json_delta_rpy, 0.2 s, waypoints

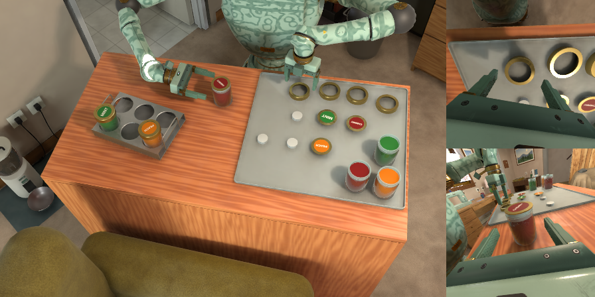R 489 -157 73, 5 99 -14, 100 -5 1, 94. L 413 166 63, 0 0 -100, 26 97 0, 92. Base. Camera 1493 250 1297, -51 -20 -84, -23 97 -9

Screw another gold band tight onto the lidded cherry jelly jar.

{"right": {"position": {"x": 0.0, "y": 0.0, "z": 0.1}}, "left": {"position": {"x": -0.4, "y": -1.3, "z": -8.0}, "rotation": {"roll": 0.0, "pitch": -0.1, "yaw": -0.2}}, "base": {"forward": -0.1, "left": 0.0, "turn_left": 0.0}}
